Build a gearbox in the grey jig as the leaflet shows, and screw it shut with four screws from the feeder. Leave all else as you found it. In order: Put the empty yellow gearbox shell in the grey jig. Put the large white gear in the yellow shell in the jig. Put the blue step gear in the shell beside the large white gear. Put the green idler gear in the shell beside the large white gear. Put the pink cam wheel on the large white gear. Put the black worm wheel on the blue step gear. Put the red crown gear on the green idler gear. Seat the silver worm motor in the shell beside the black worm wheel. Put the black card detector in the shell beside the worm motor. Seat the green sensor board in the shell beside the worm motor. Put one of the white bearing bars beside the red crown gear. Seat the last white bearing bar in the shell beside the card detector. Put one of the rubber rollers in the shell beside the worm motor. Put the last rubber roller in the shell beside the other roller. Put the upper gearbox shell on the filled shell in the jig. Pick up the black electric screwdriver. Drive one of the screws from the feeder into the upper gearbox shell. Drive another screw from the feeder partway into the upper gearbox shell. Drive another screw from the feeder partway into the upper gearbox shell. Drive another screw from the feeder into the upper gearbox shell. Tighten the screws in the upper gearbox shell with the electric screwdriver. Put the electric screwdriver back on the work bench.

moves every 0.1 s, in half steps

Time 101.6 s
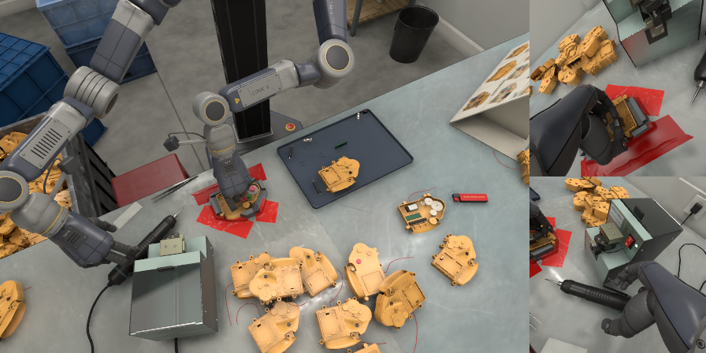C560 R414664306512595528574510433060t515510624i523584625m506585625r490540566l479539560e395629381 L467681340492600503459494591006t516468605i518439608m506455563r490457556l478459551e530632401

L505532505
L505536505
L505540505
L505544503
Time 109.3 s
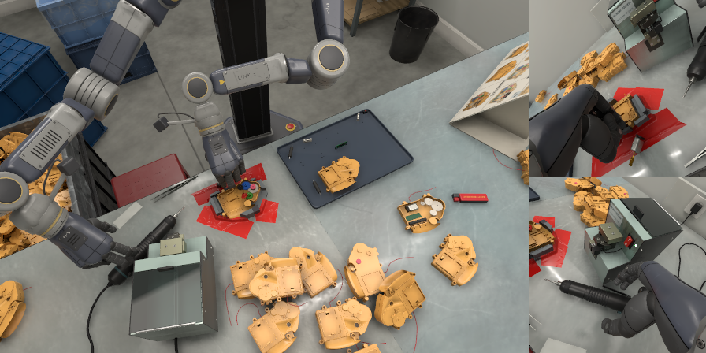C560 R414665306512595528574510433060t515510624i523584625m506585625r490540566l479539560e394630381 L465674346505599487460514591000t521456580i518455624m506457575r490460566l478461560e527631401

Li499497501
hold
L500504502
L501508504
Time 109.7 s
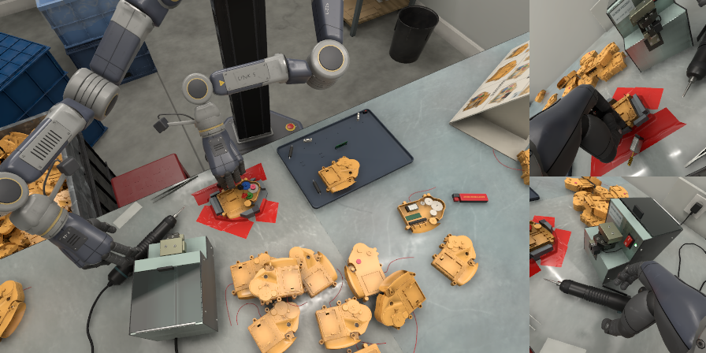C560 R414665306512595528574510433060t515510624i523584625m506585625r490540566l479539560e394630381 L465675346505599487460513591000t521456580i517452625m506457575r490460566l478461560e527631401

L501512504
L502512501
L502512501
L502512501
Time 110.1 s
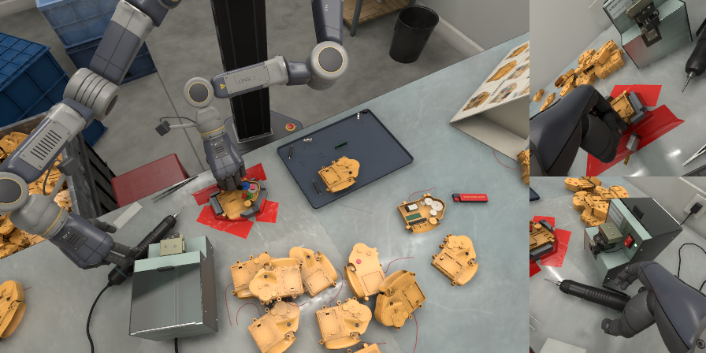C560 R414665306512595528574510433060t515510624i523584625m506585625r490540566l479539560e394630381 L465678346505599487460514591000t521456580i517453624m506457575r490460566l478461560e527632402

L500512502
L501516504
L501522504
L501526504i500497501
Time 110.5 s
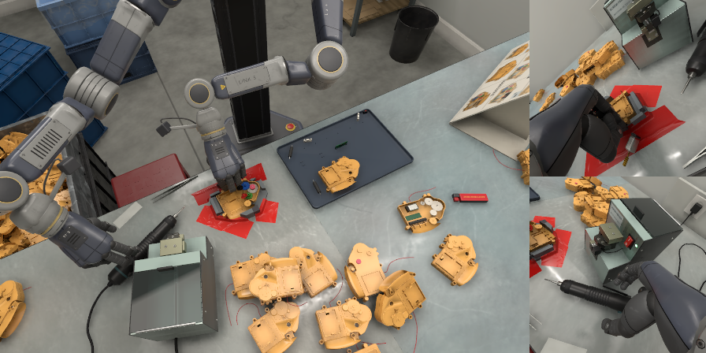C560 R414664306512595528574510433060t515510624i523584625m506585625r490540566l479539560e394630381 L465678345505599486460515590000t521456580i518455623m506457575r490460566l478461560e527633402

Li499496501
L500526506
hold
Li499496502
Li499495502
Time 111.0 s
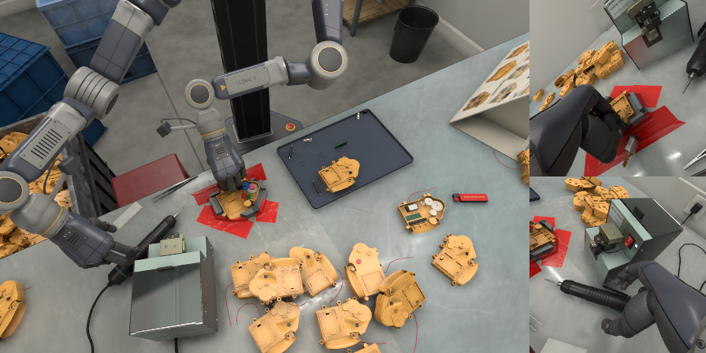C560 R414664306512595528574510433060t515510624i523584625m506585625r490540566l479539560e395629381 L465678345504599486459515590000t521457580i518456623m506457575r490460566l478461560e527633402

L500530506i499494502
L500536508i499493502
L500540508i499491503
L498544509i499492503
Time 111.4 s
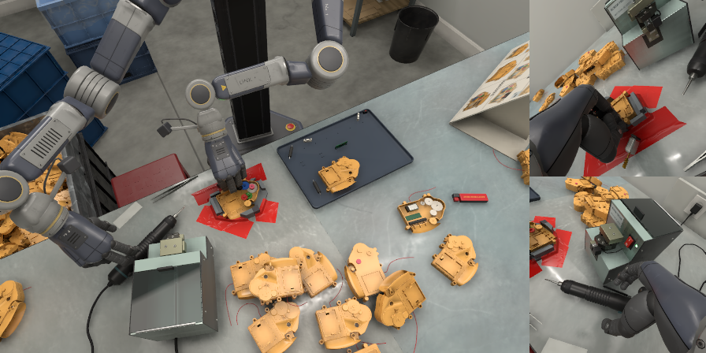C560 R414664306512595528574510433060t515510624i523584625m506585625r490540566l479539560e395629381 L466678345504599485459516590000t521456580i518457622m506457575r490460566l478461560e527633402

L498546509i498491503
hold
L499548511i498488504
L499548511505500497500i498486504
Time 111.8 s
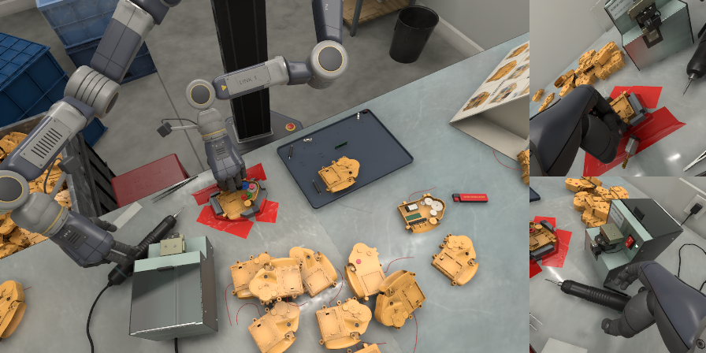C560 R414664306512595528574510433060t515510624i523584625m506585625r490540566l479539560e395629381 L465678345504599485459516590000t521457581i518457623m506457575r490460566l478461560e527633402

Li497485504
Li498487504
hold
Li498487504
Li497485504
Li497483505
Li497482505
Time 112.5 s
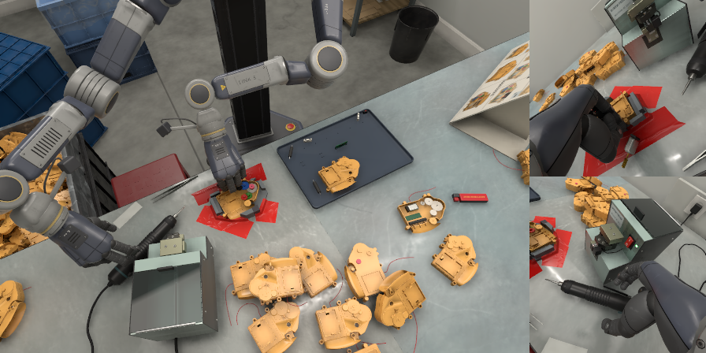C560 R414664306512595528574510433060t515510624i523584625m506585625r490540566l479539560e395629381 L465678345504599485459516590000t521456580i518456623m506457575r490460566l478461560e527633402

L500540508i497481505
L502530508i497484505
L501518506508504498500
L503506503508506498500i498485504
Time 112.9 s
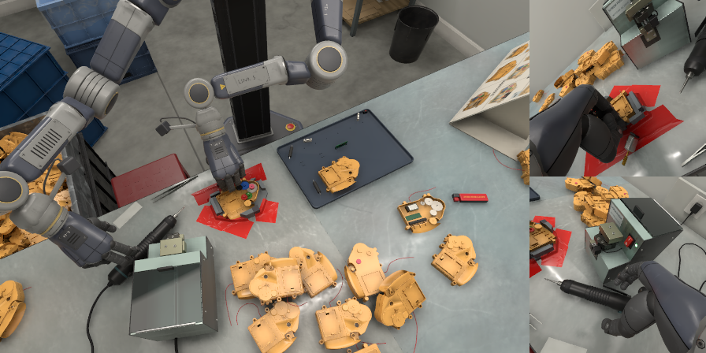C560 R414665306512595528574510433060t515510624i523584625m506585625r490540566l479539560e395629381 L465678346504599487461514591000t521456580i517452624m506457575r490460566l478461560e527633402

L505494503508512500500i497485504
L506484500511520501500
L507478496513524503500i498490502
L507474496515524502500i499490502
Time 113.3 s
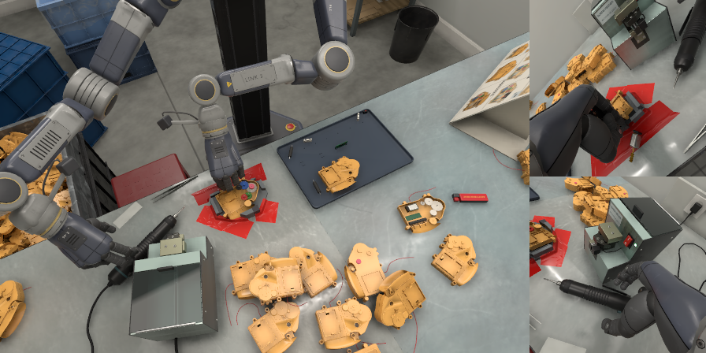C560 R414664306512595528574510433060t515510624i523584625m506585625r490540566l479539560e394630381 L465675346502600495474506596000t521456580i516447626m506457575r490460566l478461560e531632401

L505478497511520501500
L503486497506514500500i499493501
L502492500i499495501
Li499497500
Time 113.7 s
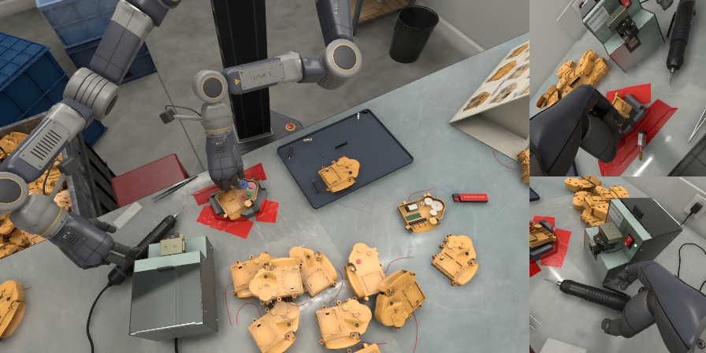C560 R414665306512595528574510433060t515510624i523584625m506585625r490540566l479539560e394630381 L465672346502600500484500599000t521456580i516443626m506457575r490460566l478461560e534631401

Li499500500
Li501505499
Li501509498
Li501509498
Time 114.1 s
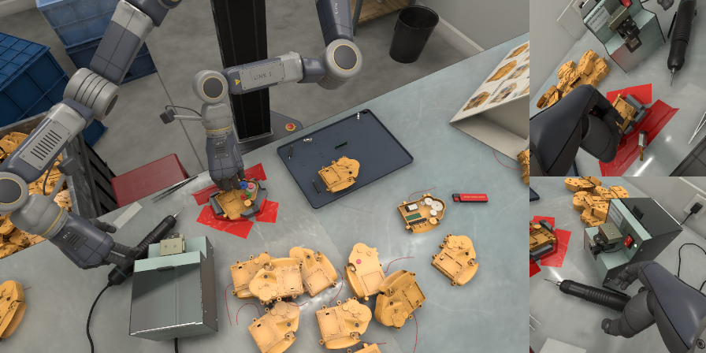C560 R414665306512595528574510433060t515510624i523584625m506585625r490540566l479539560e394630381 L465672346502600500484500599000t521456580i516446626m506457575r490460566l478461560e534631401

L502500493
L504502476i500502500e497488495
L508502457i500502500e494484493
L509502444499500502500i500501500e488484493
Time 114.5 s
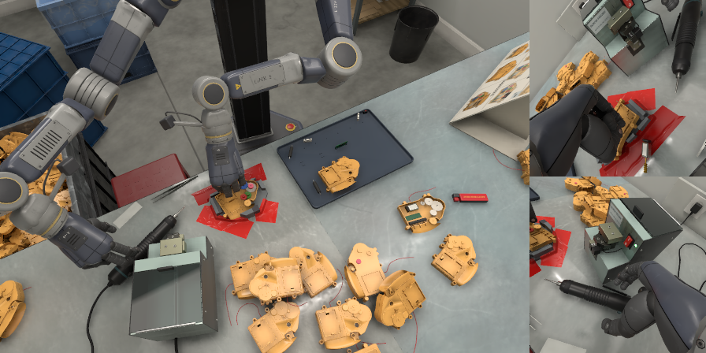C560 R414665306512595528574510433060t515510624i523584625m506585625r490540566l479539560e394630381 L466672340502600500484500599000t521456580i517451625m506457575r490460566l478461560e533629400

L509504438497500503500
L510504440
L506512457
L501522481498500500500
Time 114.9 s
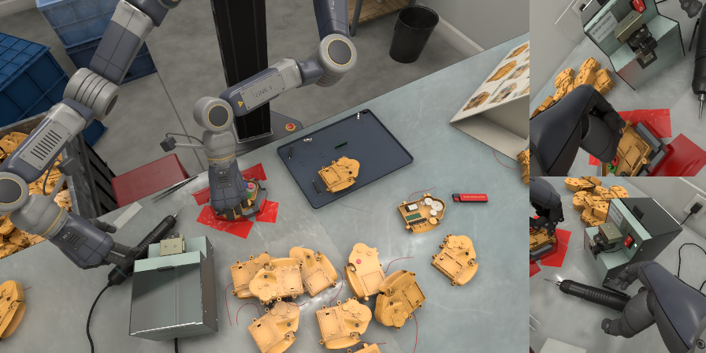C560 R414665306512595528574510433060t515510624i523584625m506585625r490540566l479539560e394630381 L468674327501600500484501599000t521456580i517453624m506457575r490460566l478461560e529626399

L499522496
L497514505
L494506510
L494502510
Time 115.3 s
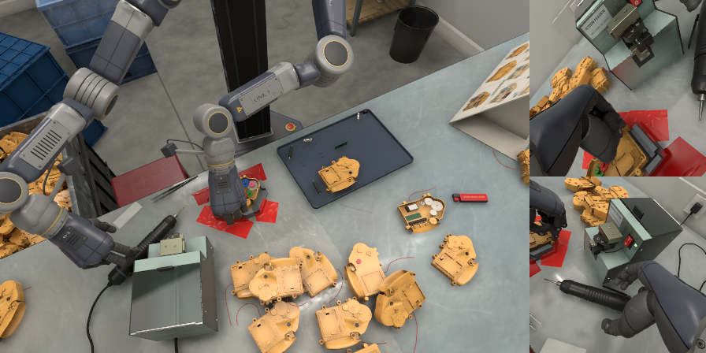C560 R414665306512595528574510433060t515510624i523584625m506585625r490540566l479539560e394630381 L467678327501600499484501599000t521456580i517453624m506457575r490460566l478461560e528627399

L494500510
L494500510i500499500
L496498507
L499496502i500499500
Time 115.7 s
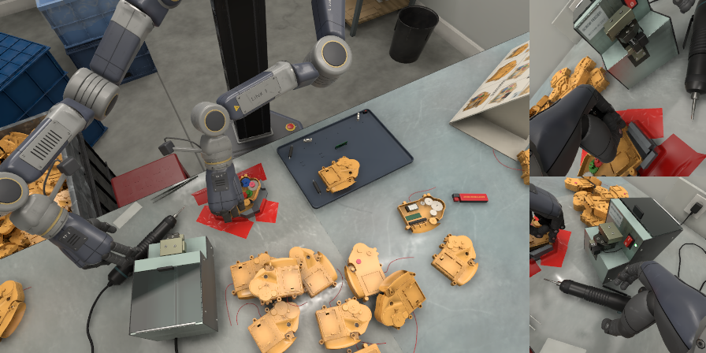C560 R414665306512595528574510433060t515510624i523584625m506585625r490540566l479539560e394630381 L465678328501600499484501599000t521456580i517454624m506457575r490460566l478461560e527627399

L500486500
L500476502
L501474518i500498501
L502480541e520502499
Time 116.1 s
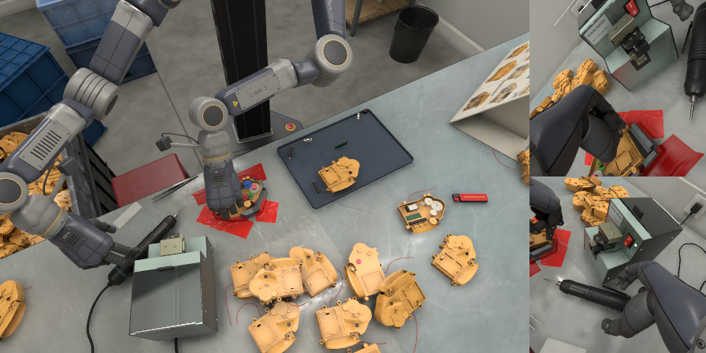C560 R414665306512595528574510433060t515510624i523584625m506585625r490540566l479539560e394630381 L465674329501600499484501599000t521456580i518454624m506457575r490460566l478461560e528626399

L503490559e525510502
L501496568e525518508
L499498570e519520510
L499500570e517518508
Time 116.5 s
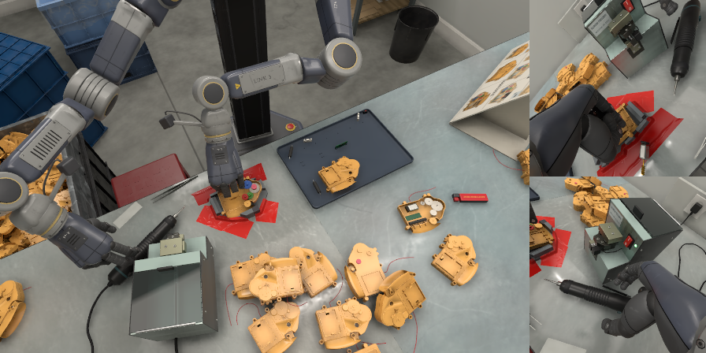C560 R414665306512595528574510433060t515510624i523584625m506585625r490540566l479539560e394630381 L465672343500600498484502599000t521456580i518452625m506457575r490460566l478461560e534630400

L500500558
L501500543
L501498527
hold
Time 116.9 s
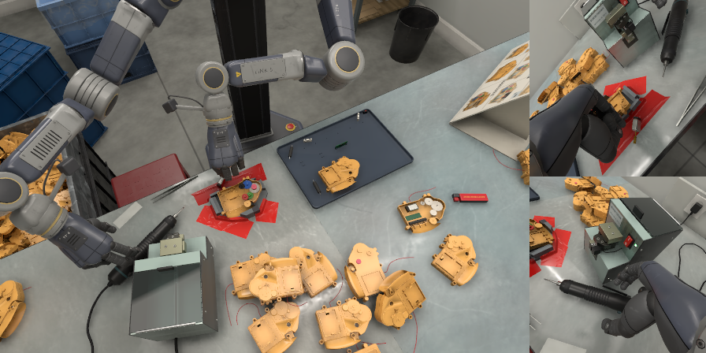C560 R414665306512595528574510433060t515510624i523584625m506585625r490540566l479539560e394630381 L465672353500600498484502599000t521456580i518452625m506457575r490460566l478461560e536633402

hold
L503510497
L505522495
L504528493
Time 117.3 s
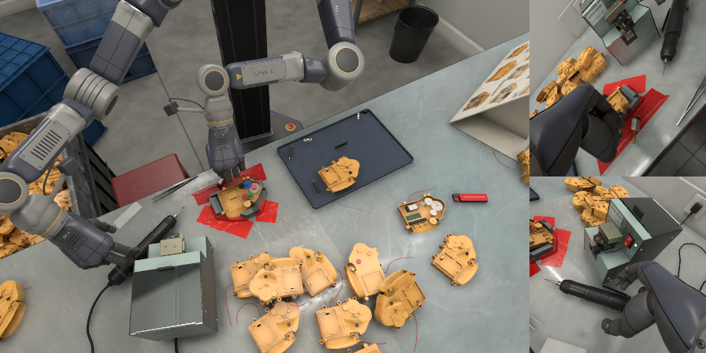C560 R414665306512595528574510433060t515510624i523584625m506585625r490540566l479539560e394630381 L465675352501600499484501599000t521456580i518452625m506457575r490460566l478461560e536634402

L504526493
L501518496
L498512500
L493506506
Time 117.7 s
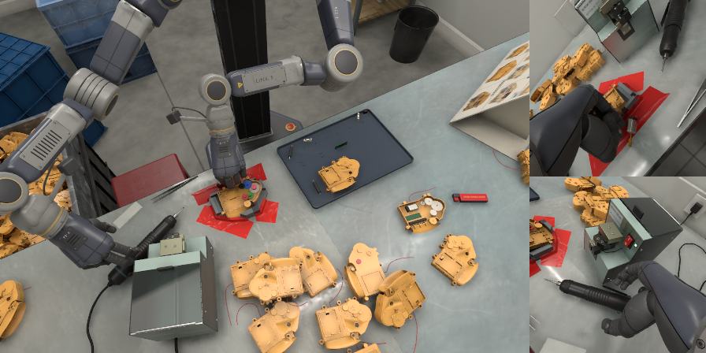C560 R414665306512595528574510433060t515510624i523584625m506585625r490540566l479539560e394630381 L465680351501600499484501599000t521456580i518452625m506457575r490460566l478461560e536635403

L491500506
L493496506
L495494505
L500484502500498500500
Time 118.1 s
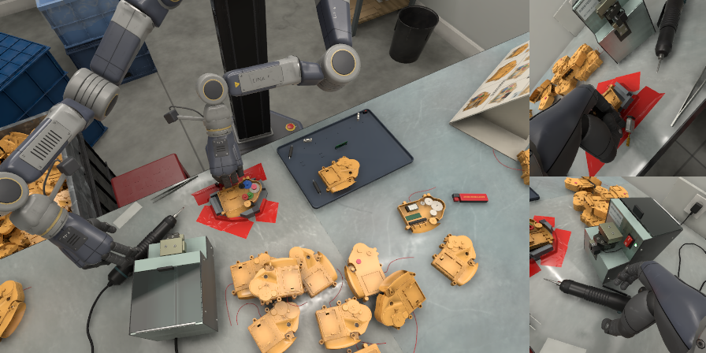C560 R414665306512595528574510433060t515510624i523584625m506585625r490540566l479539560e394630381 L463679352501600499484501599000t521456580i518452625m506457575r490460566l478461560e534635403

L509474496500496500500
L520466489500492502500e508480490
L527460483502490501500
L525464485502492500500
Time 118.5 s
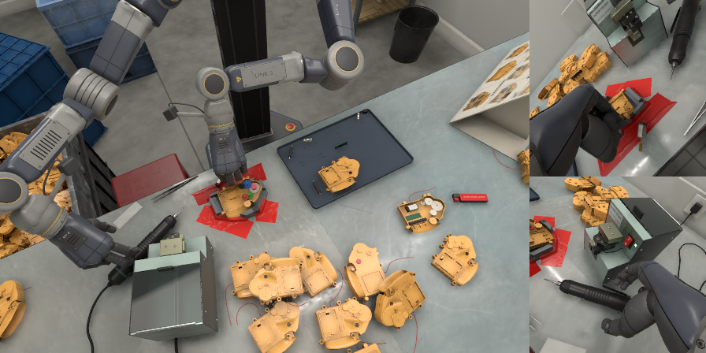C560 R414665306512595528574510433060t515510624i523584625m506585625r490540566l479539560e394630381 L467672349500600500479500598000t521456580i518452625m506457575r490460566l478461560e535632401

L520472489500494500500
L511484495500496500500
hold
hold
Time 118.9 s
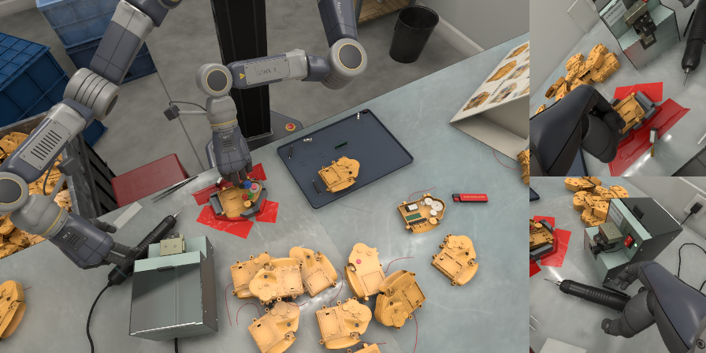C560 R414665306512595528574510433060t515510624i523584625m506585625r490540566l479539560e394630381 L469669347500600500476500597000t521456580i518452625m506457575r490460566l478461560e536630400

Li499499500
Lt500499508i498491502
Lt498508529i497472504
Lt496532543i497454503
Lt495551535i499454500l501500500
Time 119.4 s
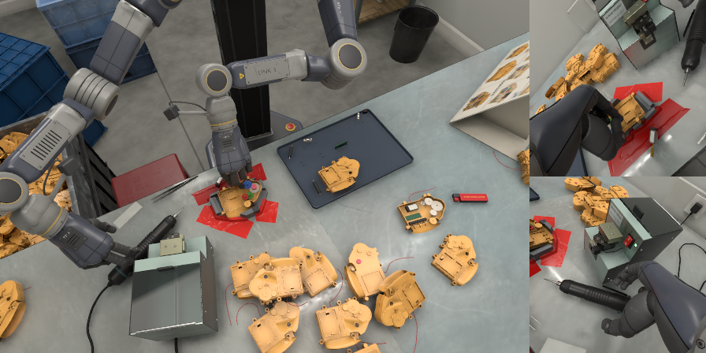C560 R414665306512595528574510433060t515510624i523584625m506585625r490540566l479539560e394630381 L469669347500600500476500597004t519463608i515431629m506457575r490460566l478461560e536630400

Lt496546516i500463495
Lt498529500
Lt499512497
hold
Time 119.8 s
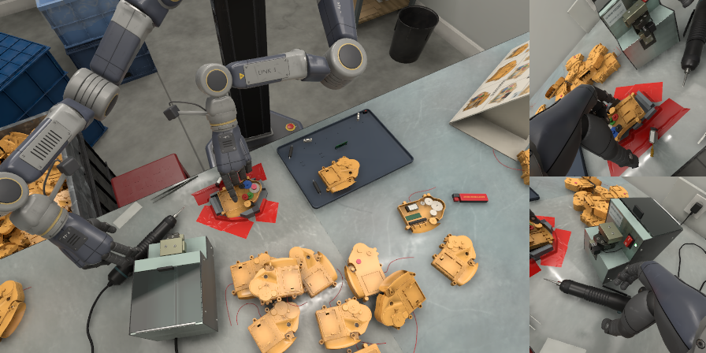C560 R414665306512595528574510433060t515510624i523584625m506585625r490540566l479539560e394630381 L469669347500600500476500597069t515510624i515395624m506457575r490460566l478461560e536630400

hold
hold
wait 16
L504498501500494500500t500490502i500504502
L506498499502488500500i500511502
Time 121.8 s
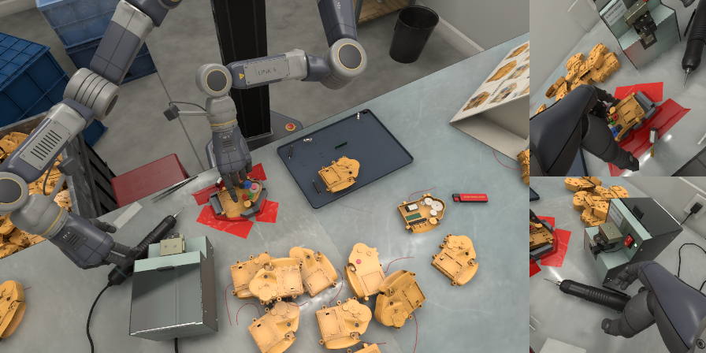C560 R414665306512595528574510433060t515510624i523584625m506585625r490540566l479539560e394630381 L470669347500600500474500597070t515510623i515395624m506457575r490460566l478461560e536630400

L509498496503482497500t500491501i500511501
L515500494503474497500t500495500i500510500
L517500494503470497500t500496500
L519500493505468497500t500495500
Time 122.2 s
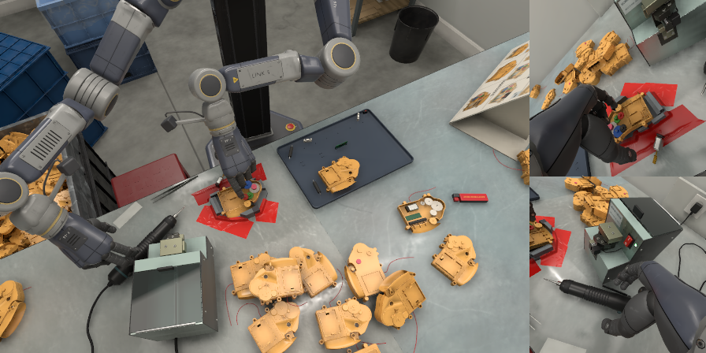C560 R414665306512595528574510433060t515510624i523584625m506585625r490540566l479539560e394630381 L472669346502600503457498590052t515500624i515409626m506457575r490460566l478461560e531629400

L518500491506466499500t500495500i500502500
L518500491506466499500t500490500i500508500m500500498r500500498l501499498
L518500491506466499500t500499500i500500499m500499500r500501500l501500500
L518500491506468499500i500498500r500500501
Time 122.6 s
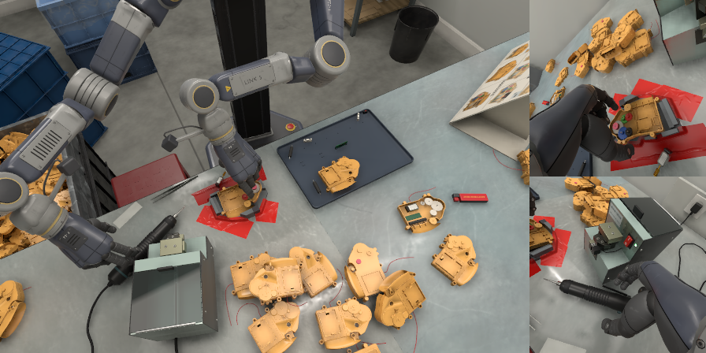C560 R414665306512595528574510433060t515510624i523584625m506585625r490540566l479539560e394630381 L476670343501600509435494575042t515493625i515414625m506457573r490460565l479461559e525627399

L517502494506474499500t500504500m500500501r500500501l500500501e476482496
L514506497504480499500e483486496
L508512500502488500500
L505518503500494500500
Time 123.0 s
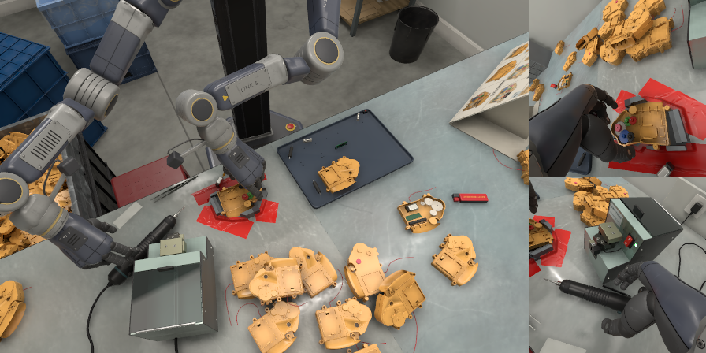C560 R414665306512595528574510433060t515510624i523584625m506585625r490540566l479539560e394630381 L479671342501599513423492564048t515496625i515410625m506457575r490460566l479461560e522625399

L501520506
L500518506
L501516504
L501516504
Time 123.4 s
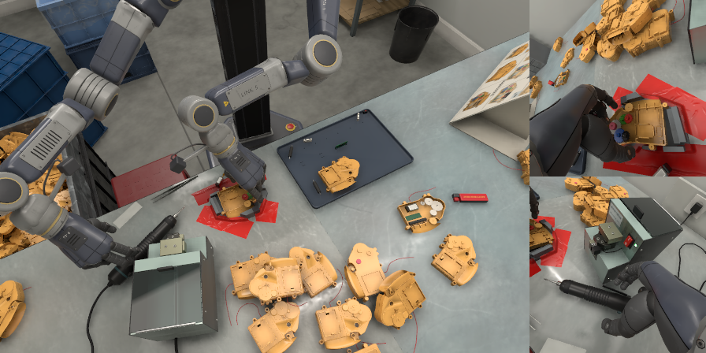C560 R414665306512595528574510433060t515510624i523584625m506585625r490540566l479539560e394630381 L479676343500599513423492563048t515496625i515410625m506457575r490460566l479461560e522627400

hold
hold
Lt500497500i500504500
Lt500496500
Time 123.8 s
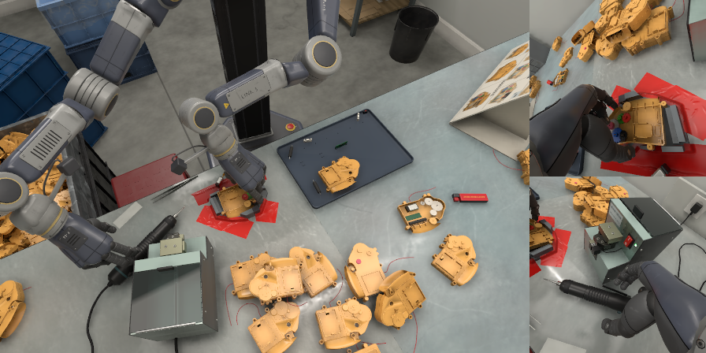C560 R414665306512595528574510433060t515510624i523584625m506585625r490540566l479539560e394630381 L479677343501599512423492563046t515495625i515412625m506457575r490460566l479461560e521627400

Lt500496500i500504500
Lt500496500i500505500
Lt500496500
Li500505500
Lm500500499
Lt501490500i501510500m500500497r500500497l500500498
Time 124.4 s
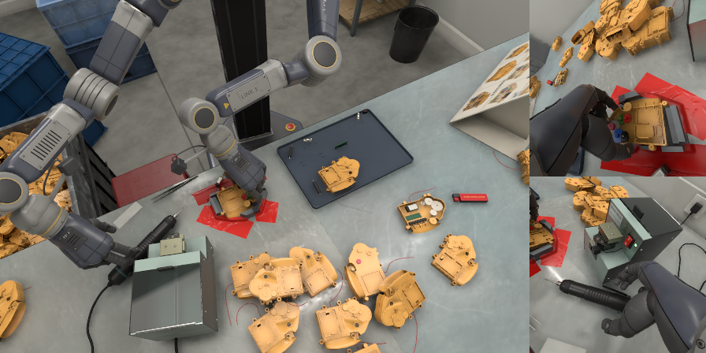C560 R414665306512595528574510433060t515510624i523584625m506585625r490540566l479539560e394630381 L479677343500599513423492563041t515492624i515416625m506457574r490460566l479461560e521627400

Lt501483499i501516499l501500497
Li502517498m500500497r500500497
Lt501482498i502518498m501500497r500500497l501499497
Lt501482498m501500497r500500497
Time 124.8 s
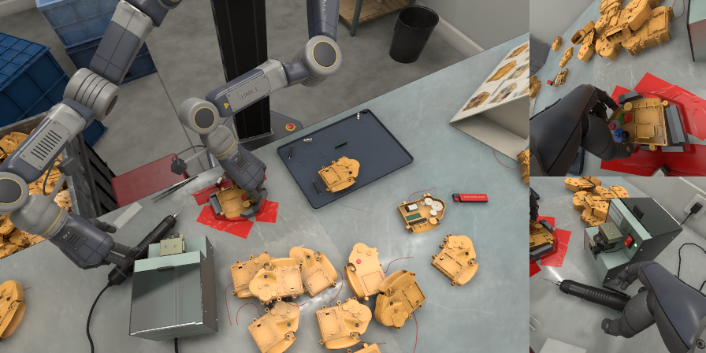C560 R414665306512595528574510433060t515510624i523584625m506585625r490540566l479539560e394630381 L479677343500599513423492563038t515490625i516418626m506457570r490460562l479460556e521627400

Li501517498m500500497r500500497l500500498
Lm500500497r500500497l500500498
hold
Lm500500497r500499497l500499498
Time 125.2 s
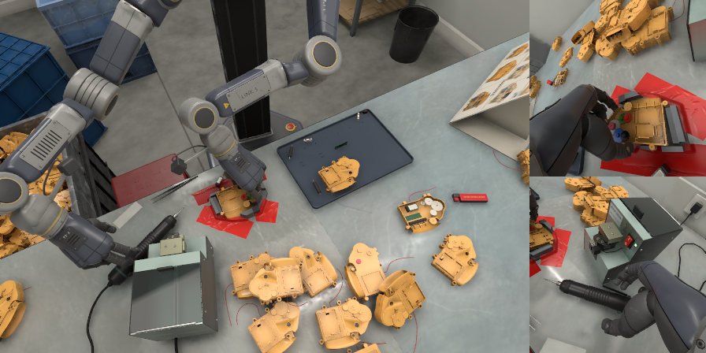C560 R414665306512595528574510433060t515510624i523584625m506585625r490540566l479539560e394630381 L479677343500599513423492563038t515490624i515418625m507457567r490460559l479460554e521627400

L501492504498500500500
L499486504496498501500m500500497l500499498
L497488505490494501500
L496492507485490500500m500499498r499499499
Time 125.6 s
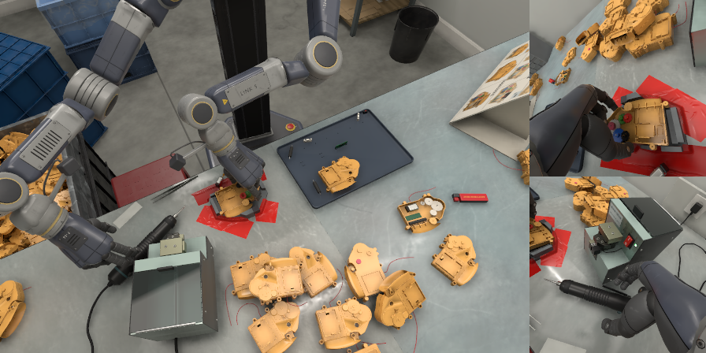C560 R414665306512595528574510433060t515510624i523584625m506585625r490540566l479539560e394630381 L478675343500600507421496561038t515490624i515417625m506456564r490459557l478459552e522628400

L496496507485490500500
L495496505490494501500
L499498504494496500500m500499500r500498499l500499499
hold
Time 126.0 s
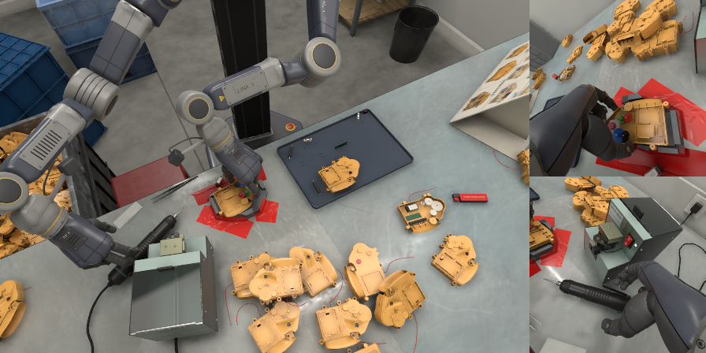C560 R414665306512595528574510433060t515510624i523584625m506585625r490540566l479539560e394630381 L477675343500600500418500557039t515490624i515417625m506455563r490458556l478458551e522629401

hold
hold
L503498503499502502500
L505500505495502505500
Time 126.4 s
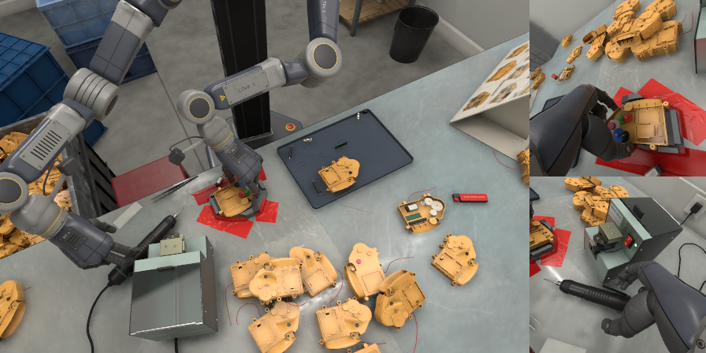C560 R414665306512595528574510433060t515510624i523584625m506585625r490540566l479539560e394630381 L477675344499600499419499558039t515490624i515417625m506455563r490457556l478458551e522629401

L507502504493502506500
L507502502495502505500
hold
hold
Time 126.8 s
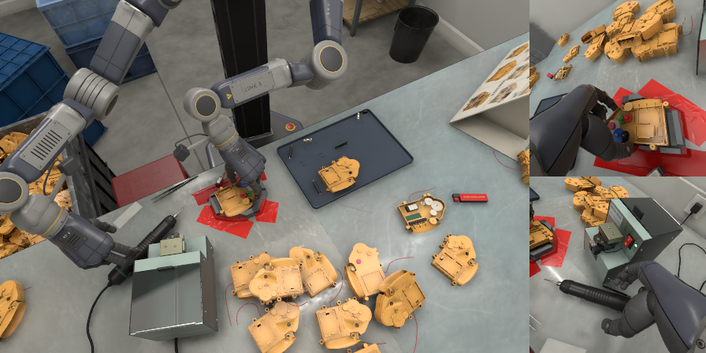C560 R414665306512595528574510433060t515510624i523584625m506585625r490540566l479539560e394630381 L478675344496600497419499559039t515490624i515417625m506455563r490457556l478458551e526631401

L501504504
L501510504
L502514501
L502512501
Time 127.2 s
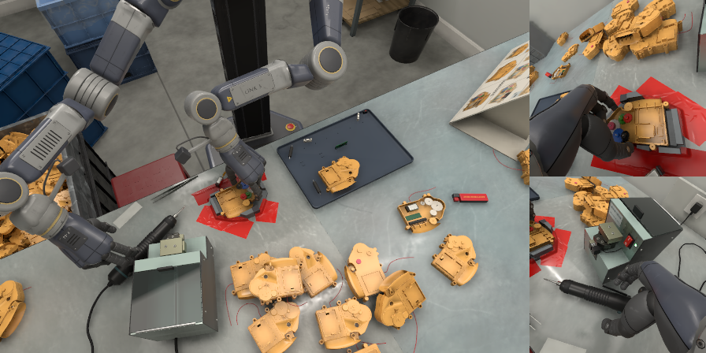C560 R414665306512595528574510433060t515510624i523584625m506585625r490540566l479539560e394630381 L478678344496600497419499559039t515490624i515417625m506455563r490457556l478458551e526632402

L501506504
Lt499487499i501513499
L500498502t500495500i501505500
Lt500501500i500499500
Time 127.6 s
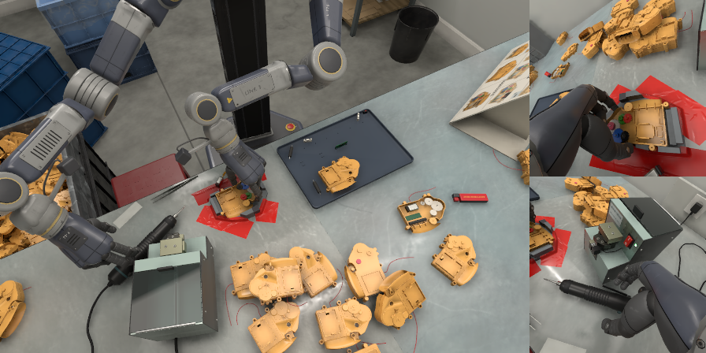C560 R414665306512595528574510433060t515510624i523584625m506585625r490540566l479539560e394630381 L478679344496600497419499559040t514491624i515417625m506455563r490457556l478458551e525633402

Lt501502500i500498500
Lt501503500i500497500
Lt501503500i500497500
Lt500502500
Li500498500m500501504r500502504l500502503
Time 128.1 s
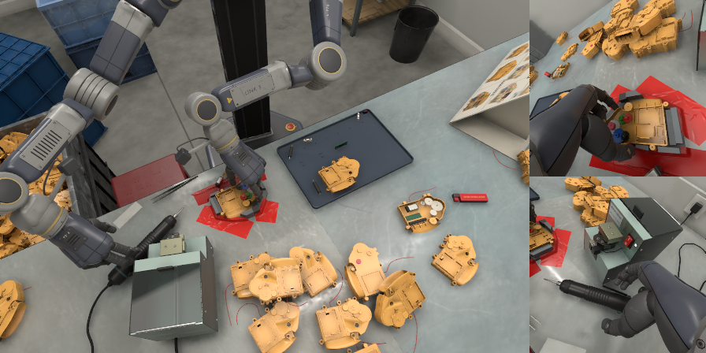C560 R414665306512595528574510433060t515510624i523584625m506585625r490540566l479539560e394630381 L478679344496600497419499559046t516495624i515413625m506455563r490457556l478458551e525633402

Lm500501506r500501503l500501503
Lm500500506r500502507l501502506
Lm500500506r500500504l501500504
Lm500501505r500500504l500500503
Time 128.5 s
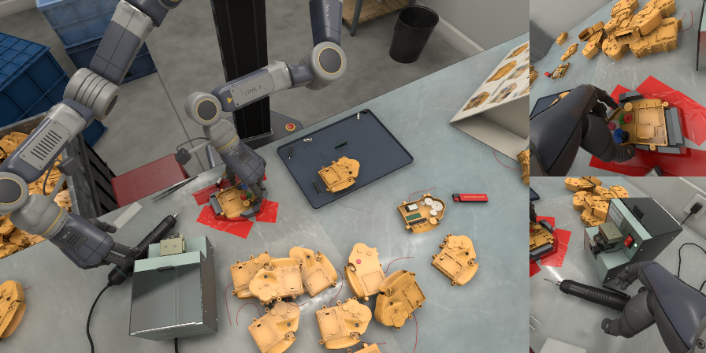C560 R414665306512595528574510433060t515510624i523584625m506585625r490540566l479539560e394630381 L478679344496600497419499559046t515495624i515412625m506456570r490459562l478460556e525633402

Lm500501504r500500502l500500502
Lr500500502
Lm500500501
Lm500500501r500500502l501500501
L500490502r500501501
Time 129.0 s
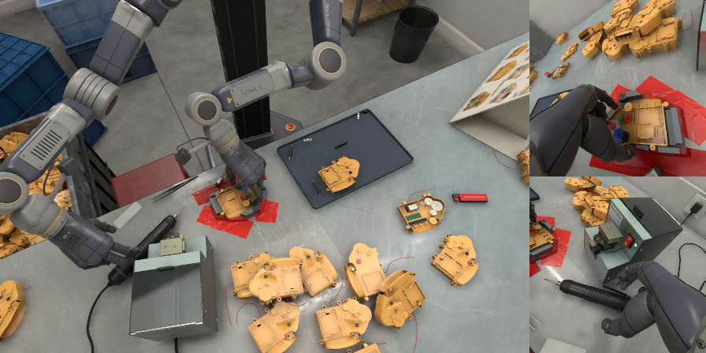C560 R414665306512595528574510433060t515510624i523584625m506585625r490540566l479539560e394630381 L478679344496600497419499559046t515495624i515412625m506457574r490459565l478460558e525633402

L500482502r500501501
L500476502501494498500r500501501l500501501
L500472502505488495500
L500474502505488495500e477472491
